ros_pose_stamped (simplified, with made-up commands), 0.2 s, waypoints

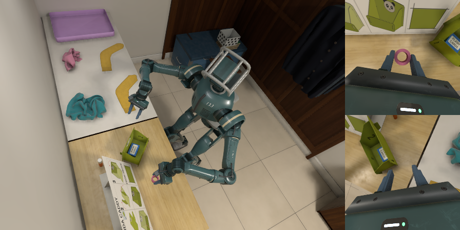R 528 -146 189, 45 23 -86, 45 -89 0, 50. L 583 253 119, 41 -17 -90, -38 -93 0, 41. Base. Camera 866 494 1300, -42 -39 -82, -84 52 18
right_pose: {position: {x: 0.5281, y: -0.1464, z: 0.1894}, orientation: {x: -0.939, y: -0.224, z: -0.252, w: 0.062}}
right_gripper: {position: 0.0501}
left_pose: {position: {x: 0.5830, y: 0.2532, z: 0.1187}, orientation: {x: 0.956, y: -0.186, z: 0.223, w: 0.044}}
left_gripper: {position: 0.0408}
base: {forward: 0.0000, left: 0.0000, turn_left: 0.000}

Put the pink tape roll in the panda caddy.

right_pose: {position: {x: 0.5284, y: -0.1457, z: 0.1902}, orientation: {x: -0.939, y: -0.223, z: -0.254, w: 0.063}}
left_pose: {position: {x: 0.5835, y: 0.2016, z: 0.1326}, orientation: {x: 0.945, y: -0.236, z: 0.220, w: 0.056}}
left_gripper: {position: 0.0364}
base: {forward: 0.0000, left: 0.0001, turn_left: 0.000}
